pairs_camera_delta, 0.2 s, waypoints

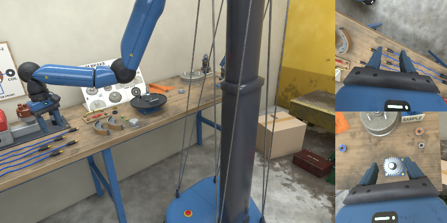R 405 -339 1576, -32 58 75, 74 -34 58, 75. L -455 60 891, 11 88 46, -61 43 -66, 49. Base. Camera 569, -8 -90 -43

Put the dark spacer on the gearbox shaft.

R: position x=-5 y=-35 z=-23 rotation rx=+0.5 ry=+0.1 rz=-1.0 | L: position x=+12 y=-14 z=+42 rotation rx=+1.1 ry=-7.5 rz=-5.5 grip=-1 | base forward=+0 left=+0 turn_left=+0.0
